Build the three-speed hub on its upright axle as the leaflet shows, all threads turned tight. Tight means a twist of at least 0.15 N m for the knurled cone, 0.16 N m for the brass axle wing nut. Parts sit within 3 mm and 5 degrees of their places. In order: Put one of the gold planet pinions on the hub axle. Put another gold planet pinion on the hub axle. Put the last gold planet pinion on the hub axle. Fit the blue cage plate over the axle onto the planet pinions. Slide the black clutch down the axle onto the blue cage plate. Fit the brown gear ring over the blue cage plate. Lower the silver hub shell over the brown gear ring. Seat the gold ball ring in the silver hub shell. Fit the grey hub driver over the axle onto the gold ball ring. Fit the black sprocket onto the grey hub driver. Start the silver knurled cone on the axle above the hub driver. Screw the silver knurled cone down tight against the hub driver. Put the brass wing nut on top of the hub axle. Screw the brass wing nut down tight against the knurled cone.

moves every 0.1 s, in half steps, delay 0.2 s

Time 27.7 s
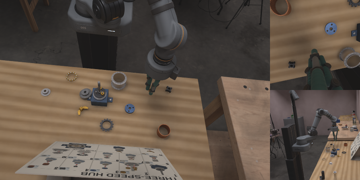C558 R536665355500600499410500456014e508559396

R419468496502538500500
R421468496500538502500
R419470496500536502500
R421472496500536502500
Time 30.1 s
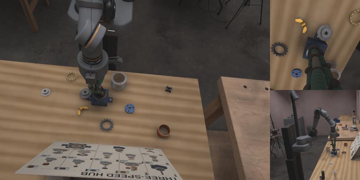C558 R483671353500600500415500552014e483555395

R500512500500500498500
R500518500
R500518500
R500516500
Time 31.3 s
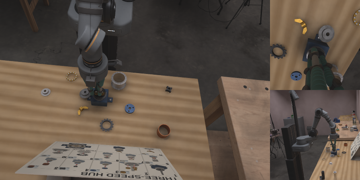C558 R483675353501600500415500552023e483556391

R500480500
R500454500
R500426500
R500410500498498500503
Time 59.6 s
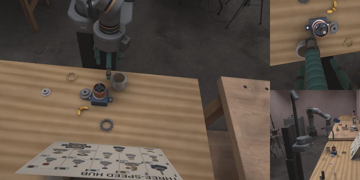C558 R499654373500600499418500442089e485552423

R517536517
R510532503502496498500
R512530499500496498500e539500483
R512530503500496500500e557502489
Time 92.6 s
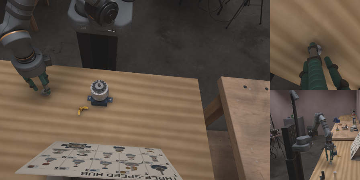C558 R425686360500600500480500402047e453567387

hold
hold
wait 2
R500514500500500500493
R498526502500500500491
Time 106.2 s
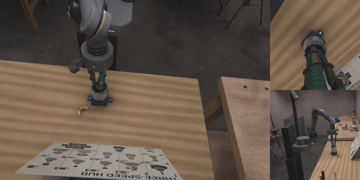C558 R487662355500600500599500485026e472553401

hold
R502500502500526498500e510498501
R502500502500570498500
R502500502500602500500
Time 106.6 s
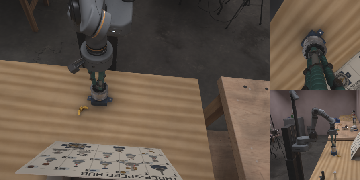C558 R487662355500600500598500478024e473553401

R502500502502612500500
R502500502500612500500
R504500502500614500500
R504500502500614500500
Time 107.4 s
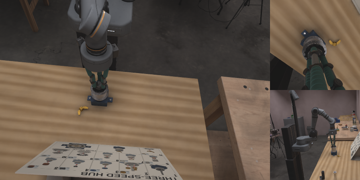C558 R487662355500600499475499403024e480553402

R504500502500614500500e524502504
R504500502500614498500
R504500502500614498500
R504500502500614498500
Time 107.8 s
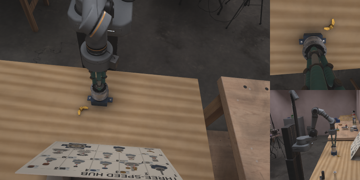C558 R487662355500600499417499444024e483553403

R504500502500614498500
R504500502500614498500
R504500502500614500500
R504500502500614500500
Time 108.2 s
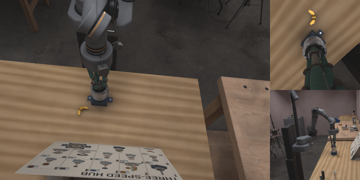C558 R486662355500600499406500534024e487554403

R504500502500614498500
R504500502500614498500
R504500502500614500500
R504500502500614500500
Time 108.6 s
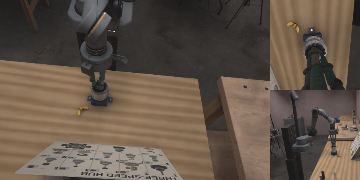C558 R486662355500600500461500592024e490554403

R504500502500614500500
R504500502500614500500
R504500502500614500500
R504500502500614500500
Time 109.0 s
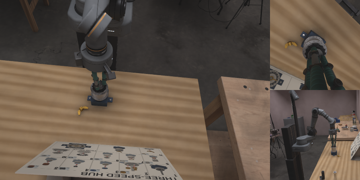C558 R486663355500600500532500595024e492555404

R504500502500614500500
R504500502500590500500
R504500502500546500500
hold
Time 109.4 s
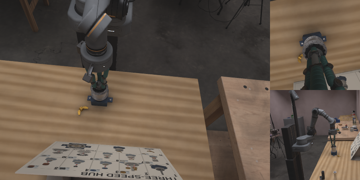C558 R486663355500600500591500542024e493556404

hold
R504500502500500500507
hold
hold
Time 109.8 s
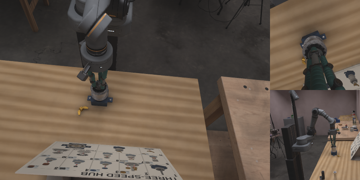C558 R486663355499600500595501531024e494556404

hold
R500500500500492498500
R500500500500454498500
R500500500500412500500
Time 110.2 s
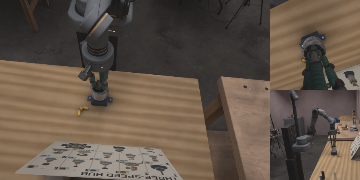C558 R487663355500600500594500533031e494556404

R500500500500392500500
R500500498500388500500
R500500500500388500500
R500500500500388500500
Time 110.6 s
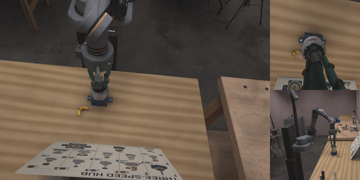C558 R487663355500600500549500587031e492555404

R500500500500388500500
R498500500500388500500
R498500500500388500500e494500500
R500500500502388500500
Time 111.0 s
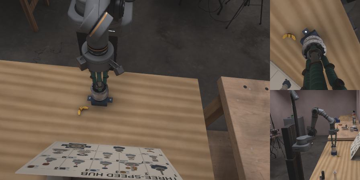C558 R487662355499600499468501595031e490554404

R502500500502388500500
R500500500500388498500
R498500500500388498500
R500500500500388500500
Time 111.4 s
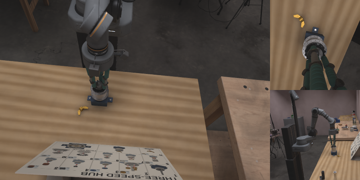C558 R487663355500600499409500541031e488554404

R500500500500388500500
R500500500502388500500
R498500500502388500500
R500500500500388500500
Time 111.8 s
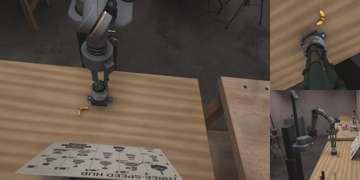C558 R487662355500600499408500460031e485553403

R500500500500388500500
R500500500500388500500
R500500500502388500500
R500500500502388500500e488500495
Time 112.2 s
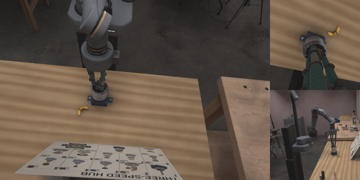C558 R487662355500600499467499405031e481553403

R500500500500390500500
R500500500500390498500
R498500500500388500500
R498500500500388500500
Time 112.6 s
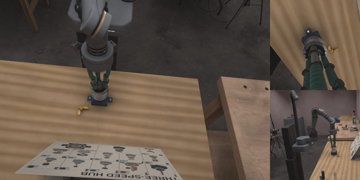C558 R487662355500600500547500412031e477553402

R500500500500388500500
R502500500502396500500
R500500500502434500500
hold
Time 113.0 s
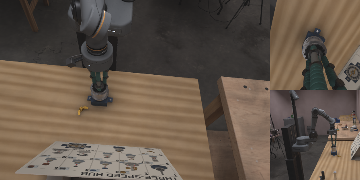C558 R487662355500600500597500474031e473553401

hold
R500500500498500500490
hold
hold
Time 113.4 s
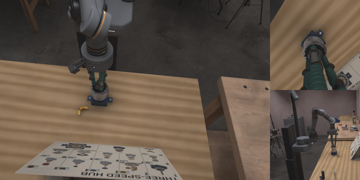C558 R487662355500600500599500485031e473553401

hold
hold
hold
R502500502502508500500
R502500502502546498500
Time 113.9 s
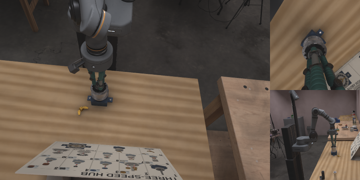C558 R487663355500600499599500485024e473553401

R502500502500588498500e518498505
R502500502500610500500
R504500502500614500500
R504500502500614500500
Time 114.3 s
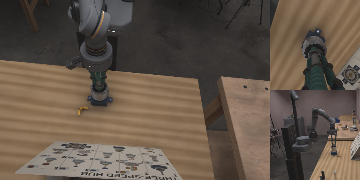C558 R487663355501600500584499445024e476553401

R504500502500612500500
R504500502500614500500
R504500502500614498500
R504500502500612498500
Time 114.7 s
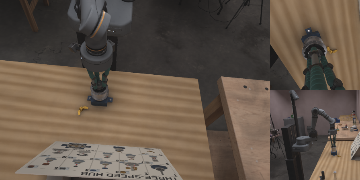C558 R487663355500600500526500403024e478553402

R504500502500614498500
R504500502500612498500
R504500502500612498500
R504500502500614498500
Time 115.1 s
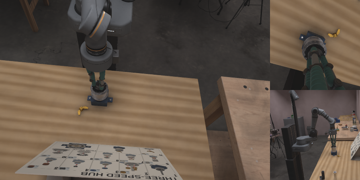C558 R487663355500600499446500416024e482553403

R504500502500614500500
R504500502500614500500
R504500502500612498500
R504500502500612498500
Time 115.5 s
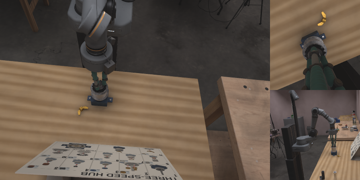C558 R487663355500600499400500493024e486554403

R504500502500614498500
R504500502500614500500
R504500502500614500500
R504500502500614500500
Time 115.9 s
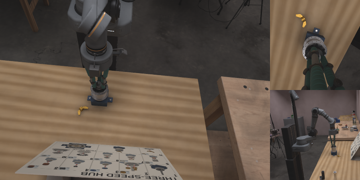C558 R486663355500600499427500569024e489554403

R504500502500614500500
R504500502500614500500
R504500502500614500500
R504500502500614500500
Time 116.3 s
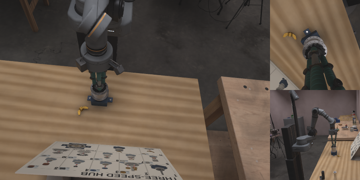C558 R486663355500600500502500600024e491555403

R504500502500614500500
R504500502500612500500
R504500502500606500500
R504500502500568500500
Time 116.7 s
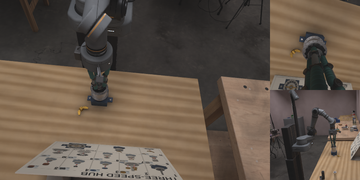C558 R486663355500600500568500574024e493555403

hold
hold
hold
R504500502500500500510
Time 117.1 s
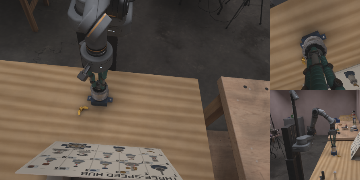C558 R486663355500600500595500532024e493556404

R504500502500500500507
hold
hold
R500500500500476500500
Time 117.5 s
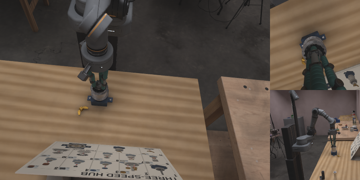C558 R487663355500600500595500532031e494556404

R500500500500432500500
R500500500500400500500
R500500498500388498500
R500500500500388500500e496500500
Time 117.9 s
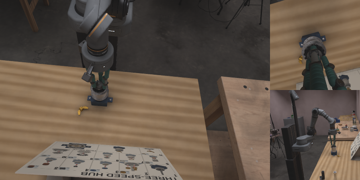C558 R487663355499600500586500552032e493555404

R500500500500388500500
R500500500500388500500
R500500500500388500500
R498500500500390500500
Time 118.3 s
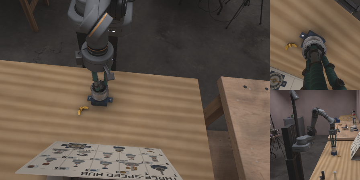C558 R487663355500600499520501598031e492555404

R500500500500390500500
R500500500502388500500
R500500500502388500500
R500500500502388498500
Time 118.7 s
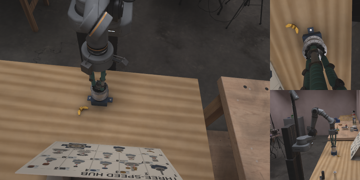C558 R487663355500600499441501581031e490554404

R500500500500388498500
R500500500500388500500
R500500500500388500500e492498497
R500500500500388500500
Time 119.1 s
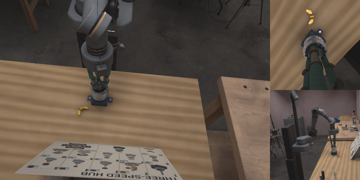C558 R487663355500600499401500511031e486554403

R500500500500386500500
R498500500500388500500
R498500500502388500500
R500500500502388500500
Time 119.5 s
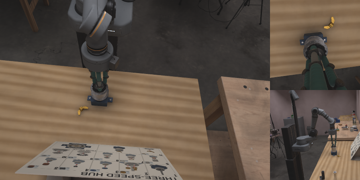C558 R487663355500600499432500426031e483553403

R500500500500388500500
R500500500500390500500
R500500500500388500500
R500500500500388500500
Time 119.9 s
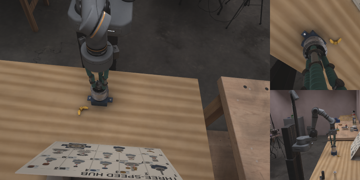C558 R487663355500600500498500400031e480553402

R500500500500388500500
R500500500500390500500
R500500500502390500500
R500500500502414500500e492502497
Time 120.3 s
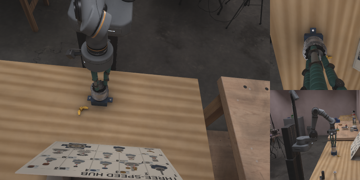C558 R487663355500600500573500431031e476553401

R500500500500458498500
hold
R500500500500500500500
R500500500500500500490
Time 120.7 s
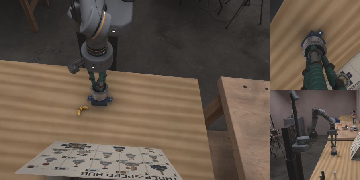C558 R487663355500600500599500484031e473553401

hold
R500500500
hold
hold
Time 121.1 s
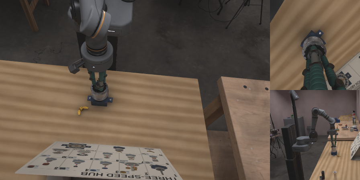C558 R487663355500600500599500485026e473553401

hold
R502500502500524500500
R502500502500570500500
R502500502500602500500
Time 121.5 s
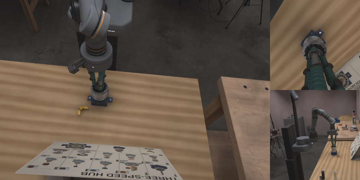C558 R487663355500600500599500483024e474553401

R502500502500612500500
R504500502500614500500
R504500502500614498500
R504500502500614498500
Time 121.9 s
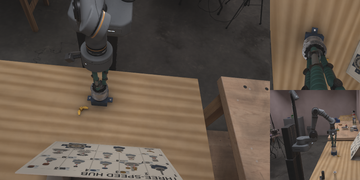C558 R487663355500600500563500422024e477553402

R504500502500614498500e524500502
R504500502500614500500
R504500502500612500500
R504500502500614498500
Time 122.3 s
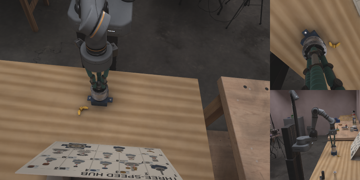C558 R487663355500600499485499401024e481553402

R504500502500614498500
R504500502500614498500
R504500502500614498500
R504500502500614498500
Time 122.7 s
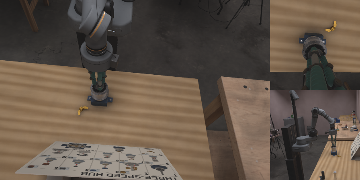C558 R487663355500600499417500444024e485553403

R504500502500614498500
R504500502500614500500
R504500502500612500500
R504500502500614500500
